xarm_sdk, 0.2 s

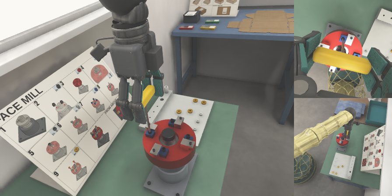R 790 134 259, 0 1 -100, -16 -99 -1, 82. Base. Camera 658 434 522, 30 -73 -61, -95 -28 -14
arm.set_servo_cartesian([790.4, 133.6, 259.5, -179.6, 0.0, -9.4])
arm.set_gripper_position(626)
base.move(0.0, 0.0, 0.0)

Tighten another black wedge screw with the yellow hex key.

arm.set_servo_cartesian([789.6, 133.4, 260.2, -180.1, -0.2, -37.4])
arm.set_gripper_position(551)
